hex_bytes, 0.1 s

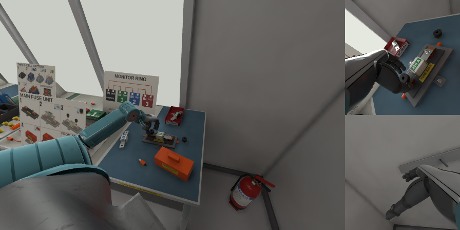R 544 204 37, 36 44 82, 91 0 -40, 96, tips 15 -12 123, 21 106 124, 4 106 125. L -112 505 500, 0 100 -1, -55 0 -84, 40, tips 15 -19 124, 21 -74 125, 4 -74 125. Base. Head 44 38. Camera 562, 0 61 79, 100 0 0

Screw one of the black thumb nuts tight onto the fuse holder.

8008008008008008000008008008008008008008008008008017F180780A8015CB952800800800800800800800800800800800800800800
